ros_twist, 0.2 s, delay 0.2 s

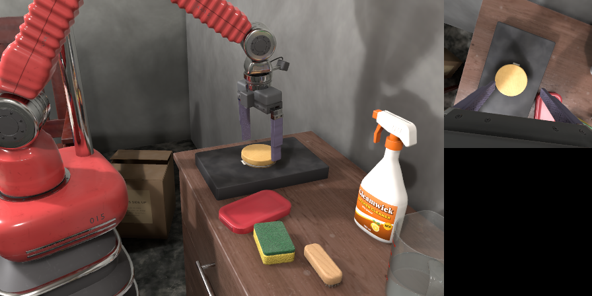R 285 514 896, 1 8 -100, 99 -10 0, 125. Camera 983 -116 1373, -72 52 -46, 59 81 0

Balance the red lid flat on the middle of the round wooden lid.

twist: {linear: {x: 0.171, y: -0.164, z: -0.004}, angular: {x: -0.13, y: 0.00, z: 0.10}}
gripper: {position: 0.115}
